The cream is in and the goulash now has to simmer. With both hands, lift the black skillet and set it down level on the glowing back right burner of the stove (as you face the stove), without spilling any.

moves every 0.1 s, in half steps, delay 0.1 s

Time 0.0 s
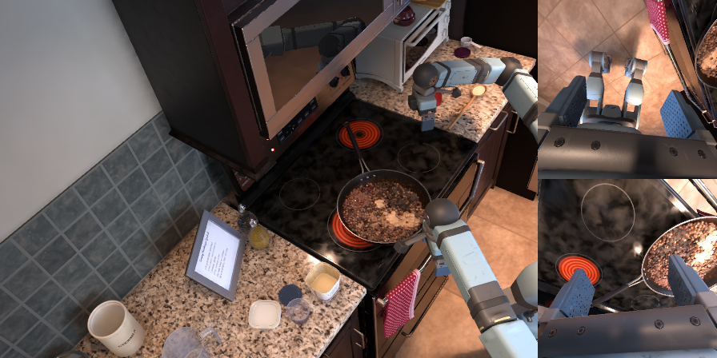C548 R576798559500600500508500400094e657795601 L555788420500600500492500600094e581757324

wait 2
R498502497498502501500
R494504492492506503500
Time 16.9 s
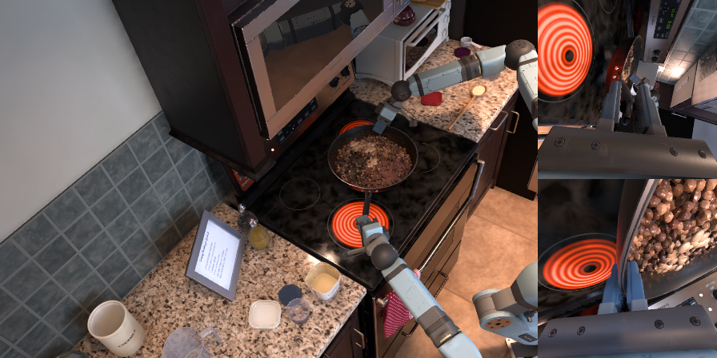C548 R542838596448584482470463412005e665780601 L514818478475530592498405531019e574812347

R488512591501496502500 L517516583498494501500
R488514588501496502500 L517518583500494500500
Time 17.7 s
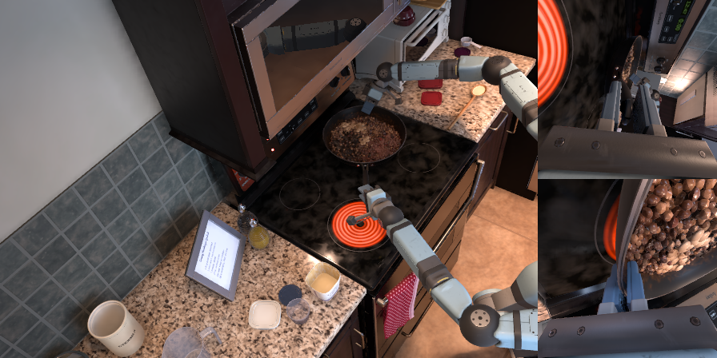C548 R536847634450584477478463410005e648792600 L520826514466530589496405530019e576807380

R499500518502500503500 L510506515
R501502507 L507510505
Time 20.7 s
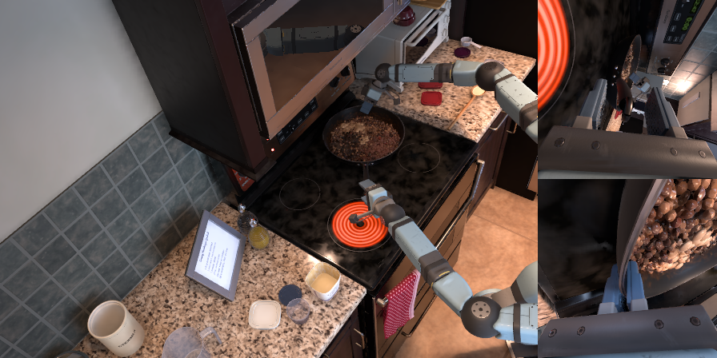C548 R535853639449583477480463409005e643796599 L521832518465530589495405530050e578810386

R501498527 L516482456
R503498536 L522470444
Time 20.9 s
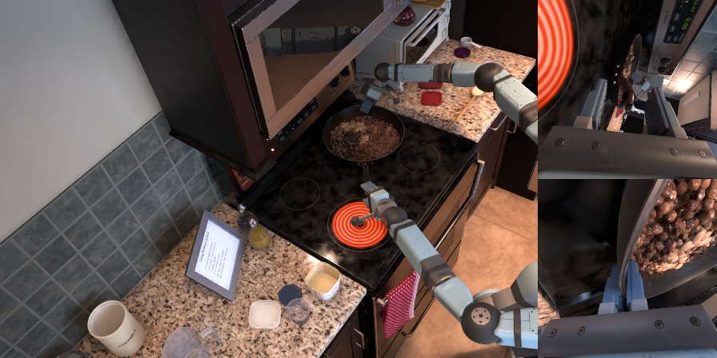C548 R535853641450583477480463409005e642797599 L523830514465530589495405531050e577810382

R503498539 L526462439
R502498534 L527456438
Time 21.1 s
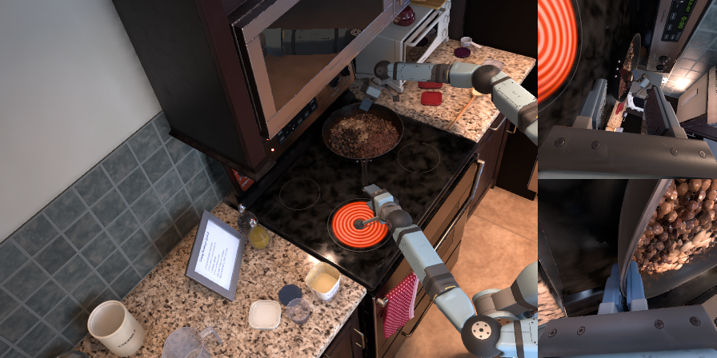C548 R535853644450583477480463409005e640798598 L525827507465530588495405531050e576811374

R501498524 L527452438
R502498516 L524452440
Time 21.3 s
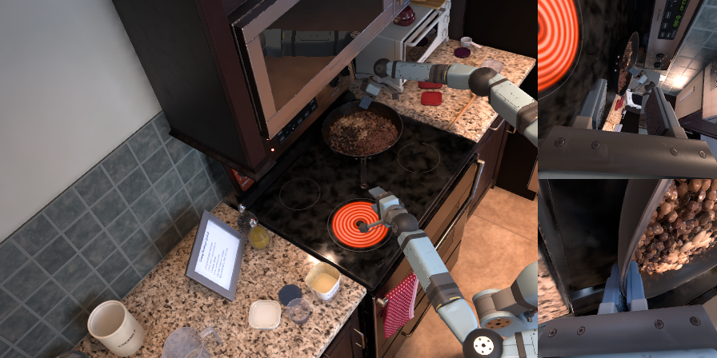C548 R535853647450583477480463409005e637800597 L528822500464530588495405531050e574812366

L522456444
R501498507500502500500 L518464455
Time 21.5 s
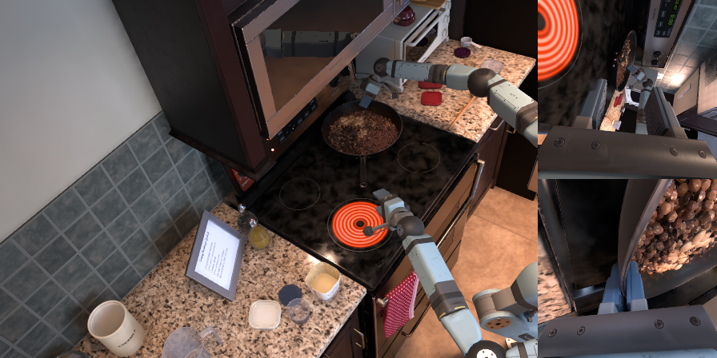C548 R536853648450583477480463409005e636800597 L531817493464530588495405531050e574812358

R500498503 L514474469
L509486483
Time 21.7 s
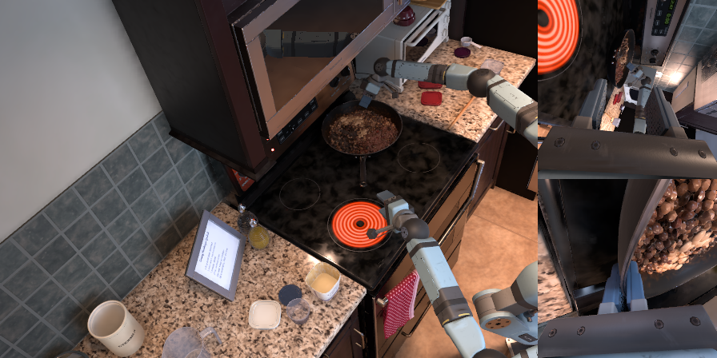C548 R536853649450583477480463409005e636800597 L533813489465530589496405531050e574811352

hold
hold
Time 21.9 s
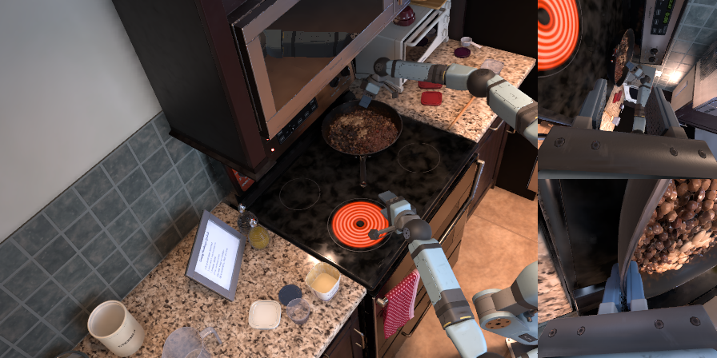C548 R536853649450583477480463409005e636800597 L533812487465530589496405531050e573810350

hold
R503492500500500500500
hold
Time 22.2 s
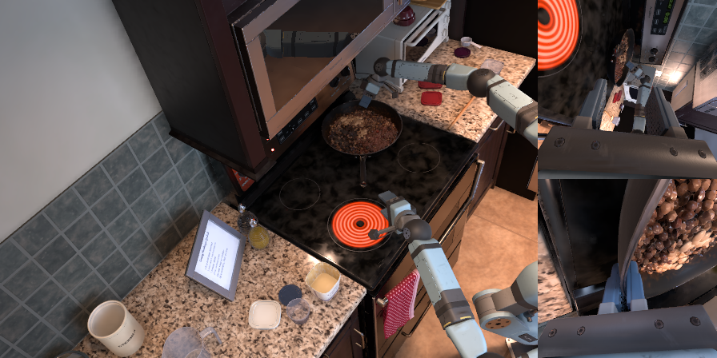C548 R536853649450583477480463409005e636800597 L533812487465530589495405531050e573810350

hold
hold
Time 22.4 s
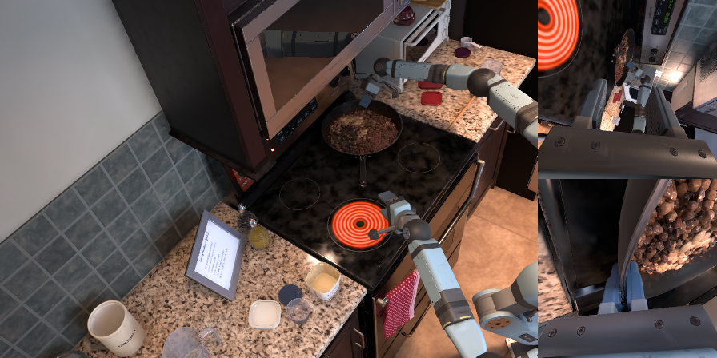C548 R536853649450584477480463409005e636800597 L533812488465530589495405531050e573810350

R503490500 L500498497
hold
hold
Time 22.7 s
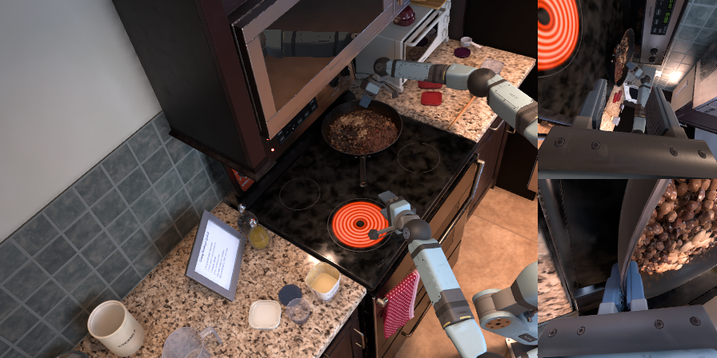C548 R536852649450584478480463409005e636800597 L533812488465530589495405531050e573810350

hold
R502500499500500500521
hold
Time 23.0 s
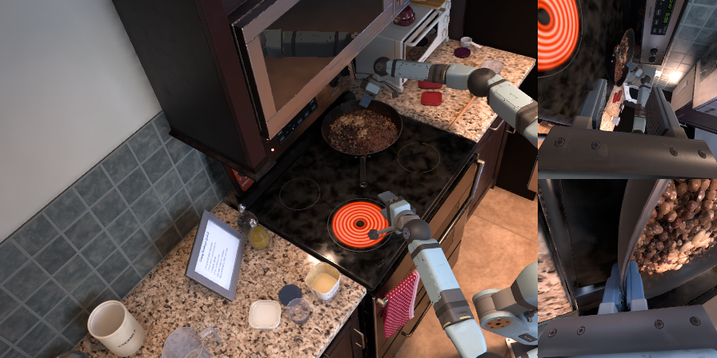C548 R536852649450584478480463409005e636800597 L533812487465530589495405531050e573810350

hold
hold
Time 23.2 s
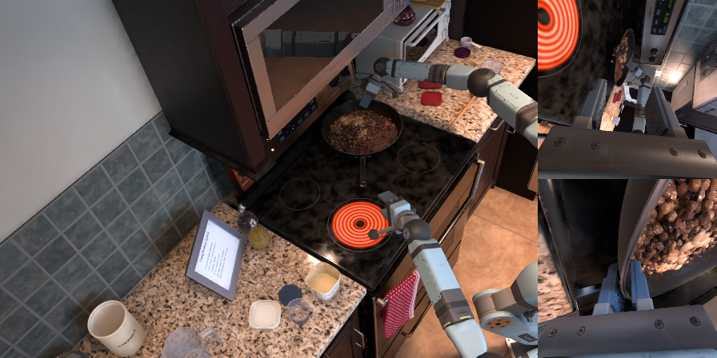C548 R536852649450584477480463409023e636800597 L533812487465530589495405531050e573810350

hold
R501496502
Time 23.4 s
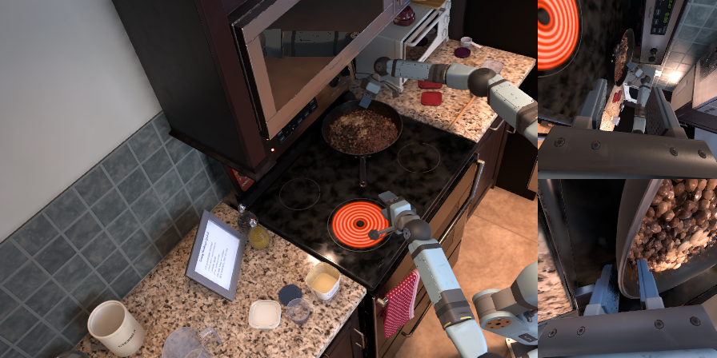C548 R536852649450584478480463409026e636800597 L533812487465530589495405531050e573810350

R504484502
R512462499
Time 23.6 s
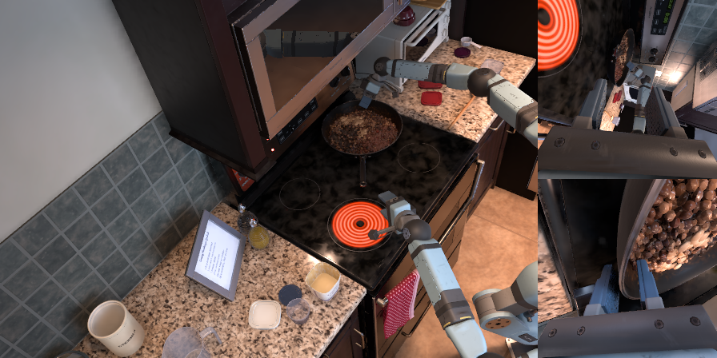C548 R536852649450584478480463409026e636800597 L533812487465530589495405531050e573810350

R521444494
R530434484
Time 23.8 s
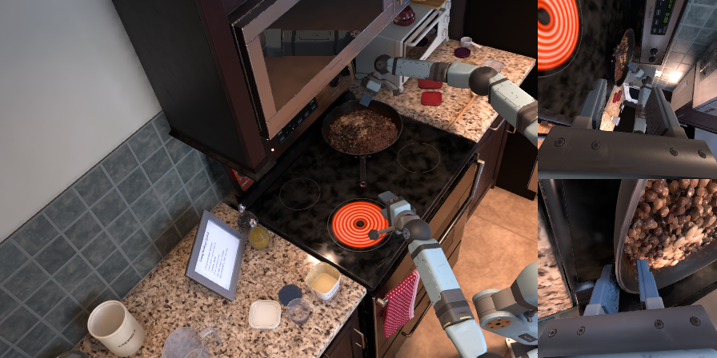C548 R537848649450584478480463409026e639798598 L533812487465530589495405531050e573810350

R536432471
R540436461
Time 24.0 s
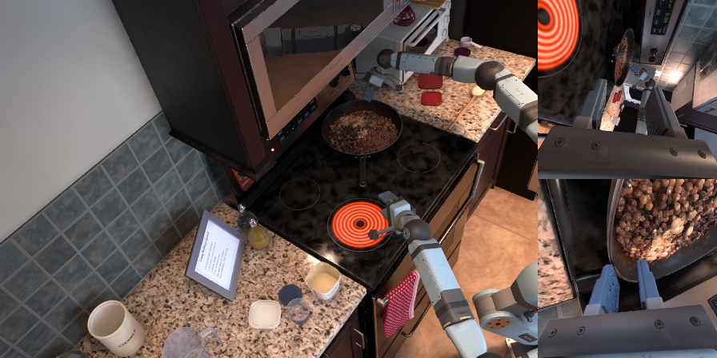C548 R540841647450584478479464409026e645794599 L533812487465530589495405531050e573810350

R541442455498500501500
R538448457
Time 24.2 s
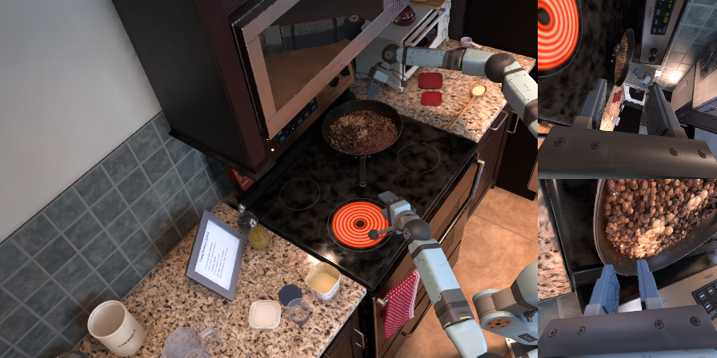C548 R545834643450584478479464409026e653788601 L533812487465530589495405531050e573810350

R533454464
R523466474
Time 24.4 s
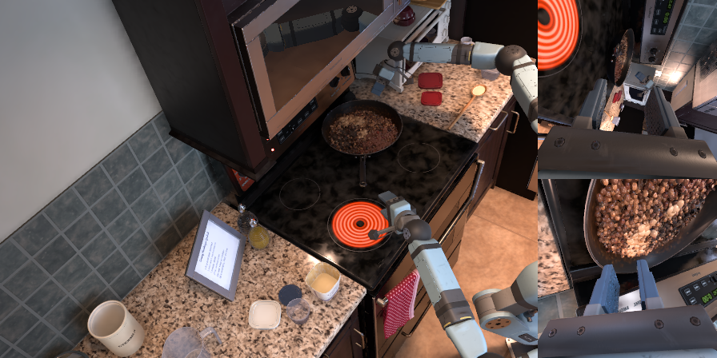C548 R549828638449583478479464409026e660783601 L533812487465530589495405531050e573810350

R513478484
R506490495
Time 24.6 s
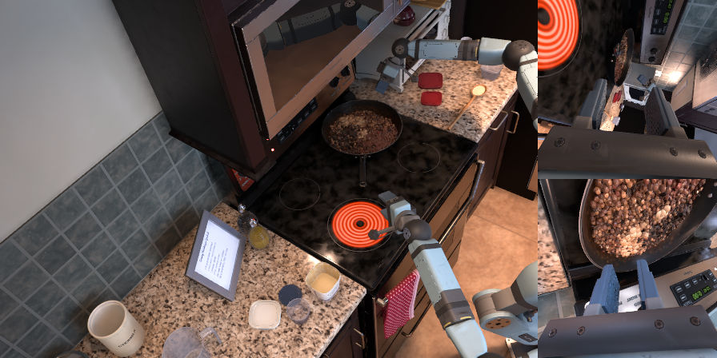C548 R552823635449583478479463409026e665779601 L533812487465530589496405531050e573810350

R502498499
hold
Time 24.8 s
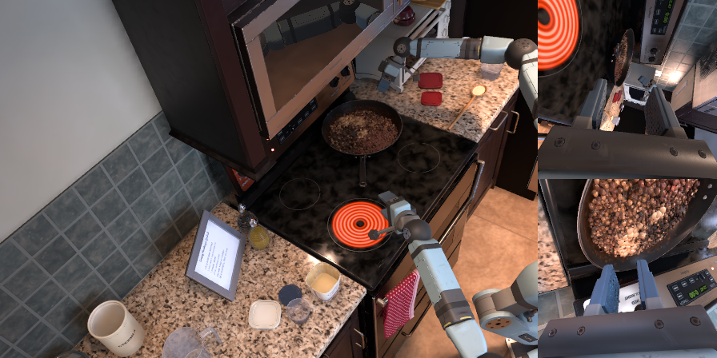C548 R553822634449583478480463409026e666778601 L533812487465530589495405531050e573810350

hold
hold
